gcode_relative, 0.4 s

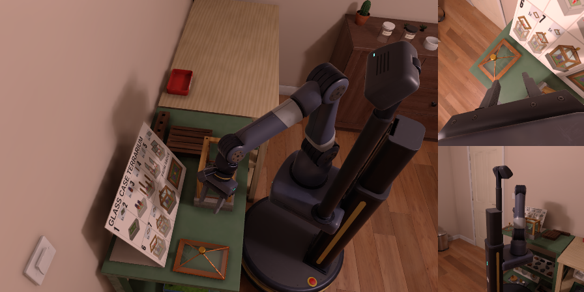R 279 451 193, 6 41 -91, 99 -12 1, 50. Base. Camera 8 924 1143, 30 -57 -77, -85 -52 5

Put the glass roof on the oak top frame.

G91 G1 X-28.6 Y73.9 Z-50.5 A0.2 B0.1 C15.1 S50.0
